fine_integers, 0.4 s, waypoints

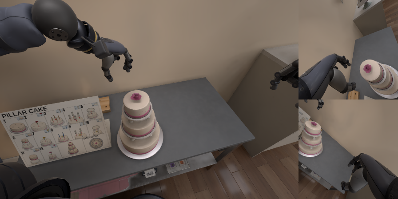R 449 -260 490, -1 0 -100, 82 58 0, 35, tips 14 12 124, 14 81 125, 6 44 74, -10 40 66, -21 39 59. L 456 216 458, 8 5 -100, -90 44 -5, 54, tips 15 -12 124, 24 -81 125, 7 -81 125, -10 -40 66, -21 -39 60. Base. Head 15 49. Camera 125 21 745, 64 17 -75, 26 -97 0
44878,-25990,49019,-14452,-27823,9,3497,1428,1230,12387,1447,8102,12505,627,4350,7416,-959,4036,6609,-2101,3911,5928,45619,21605,45820,-16103,25882,60,5407,1493,-1206,12413,2391,-8082,12542,683,-8142,12525,-960,-4001,6569,-2099,-3934,5977,0,0,0,2616,8535

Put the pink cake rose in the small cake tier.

44920,-26086,49009,-14456,-27821,13,3509,1417,1217,12387,1431,8107,12504,630,4354,7361,-961,4035,6617,-2078,3913,5936,45045,25856,48951,-14605,27791,-64,5442,1447,-1194,12420,2388,-8033,12542,679,-8148,12521,-963,-4041,6548,-2076,-3936,5993,-2,0,-5,2609,8535
